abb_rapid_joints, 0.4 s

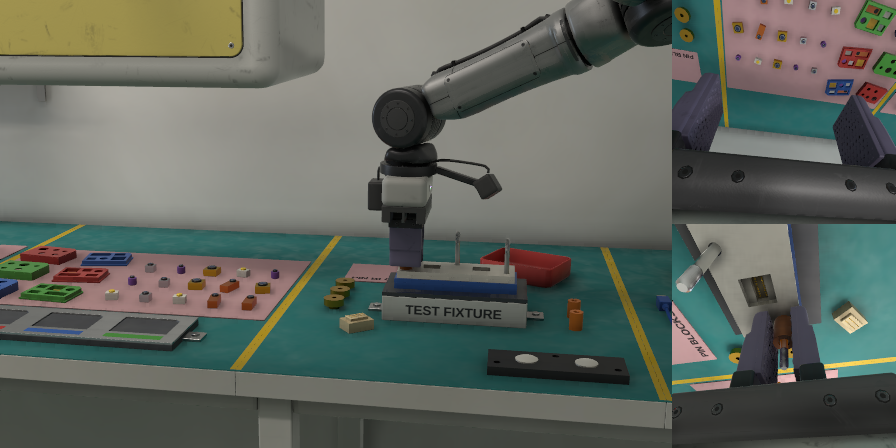R joints 77 40 -112 107 70 -64 -17, 448 -182 77, 0 0 -100, -100 0 0, 15. L joints 82 34 -82 116 85 -96 80, 448 107 295, 0 0 -100, 0 100 0, 94. Torso joints 401. Base. Camera -658 -294 369, 96 18 -22, 18 -98 0
T_ROB_R: MoveAbsJ [77.4,39.6,-112.3,106.5,70.5,-64.2,-16.6], vmax, fine, tool0;
T_ROB_R: g_MoveTo 15.1;
T_ROB_L: MoveAbsJ [81.5,34.5,-81.6,115.7,85.2,-96.2,80.5], vmax, fine, tool0;
T_ROB_L: g_MoveTo 94.0;
Set_torso [401.1];
Set_base [0.0,0.0,0.0];

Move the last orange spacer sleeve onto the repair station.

T_ROB_R: MoveAbsJ [78.2,40.1,-111.9,107.6,71.2,-65.1,-16.6], vmax, fine, tool0;
T_ROB_R: g_MoveTo 0.0;
